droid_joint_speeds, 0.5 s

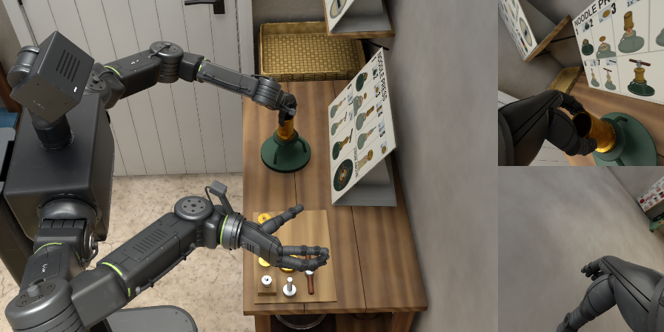R joints -8 124 21 135 -153 71 15, 525 -302 626, 96 27 -4, 27 -96 2, 81, tips 13 -10 103, 18 89 104, 3 90 105, -11 90 102, -24 88 86. L joints 53 54 -66 83 33 -78 89, 576 421 169, 0 0 -100, -55 -83 0, 41, tips 13 -12 105, 20 -65 105, 5 -66 105, -8 -34 53, -17 -33 48. Torso joints 852. Base. Camera 410 -873 1473, 2 65 -76, 100 -8 -4

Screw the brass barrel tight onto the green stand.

[-0.01, 0.00, 0.00, 0.00, -0.01, 0.00, 0.01, 0.00, 0.000, 0.000, 0.000, 0.000, 0.000, 0.000, 0.000, 0.000, 0.000, 0.000, 0.000, 0.000, 0.000, 0.000, 0.000, 0.01, 0.35, -0.15, 0.01, 0.77, 1.20, -1.81, 0.68, -0.001, -0.003, -0.001, 0.000, 0.003, 0.000, 0.000, 0.001, 0.000, 0.000, 0.000, -0.005, -0.001, -0.001, -0.006, 0.002, 0.000, 0.000, 0.000]
